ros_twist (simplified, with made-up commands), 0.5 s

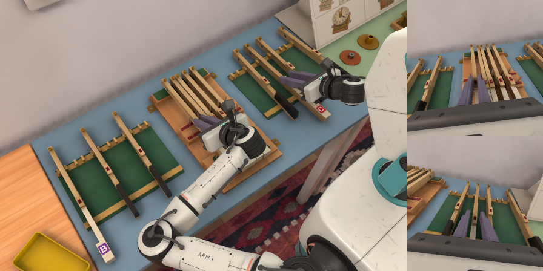R 527 -282 916, 83 -4 -55, -4 -100 0, 29. L 556 63 952, 79 -6 -61, -8 -100 0, 13. Base. Camera 72 448 1870, 41 -33 -85, -63 -78 0

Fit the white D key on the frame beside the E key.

right_twist: {linear: {x: 0.000, y: 0.000, z: -0.005}, angular: {x: 0.00, y: 0.00, z: 0.00}}
right_gripper: {position: 0.029}
left_twist: {linear: {x: 0.000, y: 0.000, z: -0.016}, angular: {x: 0.00, y: 0.00, z: 0.00}}
left_gripper: {position: 0.000}
cmd_vel: {linear: {x: 0.000, y: 0.000}, angular: {z: 0.000}}
